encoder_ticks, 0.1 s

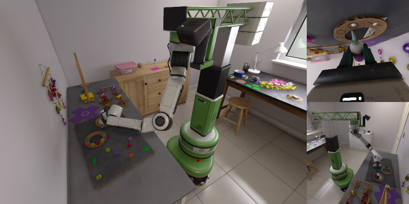R joints -34 43 96 87 -74 -36 40, 732 -365 59, 13 -80 -59, 99 16 0, 33. Torso joints 517. Base. Camera 945 530 727, -51 -66 -55, -78 62 -2
1663,2538,3145,3038,1204,1642,2500,33,517,0,0,2048

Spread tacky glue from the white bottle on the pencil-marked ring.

1669,2526,3151,3062,1257,1643,2447,27,517,0,0,2048
